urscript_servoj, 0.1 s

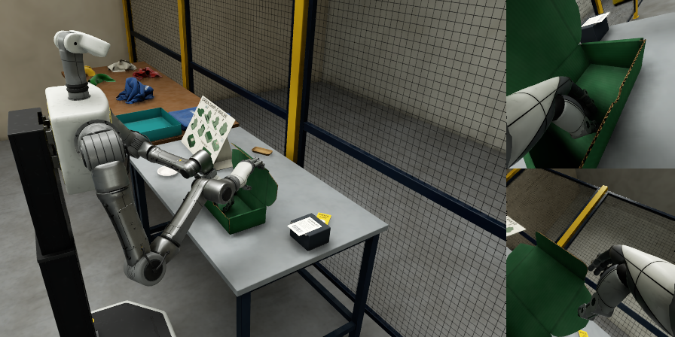R joints 4 17 -22 124 13 -33 6, 606 -114 257, 66 38 -65, 56 32 76, 74, tips 11 6 134, 25 97 136, 6 96 136, -11 96 132. L joints 27 32 -57 104 27 -60 38, 546 66 19, -15 -7 -99, -86 51 9, 16, tips 16 -34 135, 25 -67 135, 7 -65 134, -11 -43 72. Torso joints 821. Base. Camera -29 -1387 1063, 39 79 -48, 90 -44 2
servoj([0.0694, 0.2907, -0.3825, 2.1645, 0.2308, -0.5806, 0.0961]) # right
rq_move(73) # right
set_thumb([0.011, 0.006, 0.134]) # right
set_index([0.025, 0.097, 0.136]) # right
set_middle([0.006, 0.096, 0.136]) # right
set_ring([-0.011, 0.096, 0.132]) # right
servoj([0.4650, 0.5538, -0.9905, 1.8154, 0.4672, -1.0465, 0.6647]) # left
rq_move(216) # left
set_thumb([0.016, -0.034, 0.135]) # left
set_index([0.025, -0.067, 0.135]) # left
set_middle([0.007, -0.065, 0.134]) # left
set_ring([-0.011, -0.043, 0.072]) # left
set_torso([0.821])
set_base([0.000, 0.000, 0.0000])

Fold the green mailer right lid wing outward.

servoj([0.0708, 0.4119, -0.3585, 2.1879, 0.3605, -0.6228, 0.1503]) # right
rq_move(87) # right
set_thumb([0.012, 0.010, 0.134]) # right
set_index([0.025, 0.098, 0.136]) # right
set_middle([0.006, 0.091, 0.136]) # right
set_ring([-0.011, 0.093, 0.132]) # right
servoj([0.4659, 0.5485, -0.9962, 1.7874, 0.4835, -1.0322, 0.6530]) # left
rq_move(182) # left
set_index([0.026, -0.067, 0.136]) # left
set_middle([0.008, -0.093, 0.142]) # left
set_base([0.000, 0.000, -0.0001])
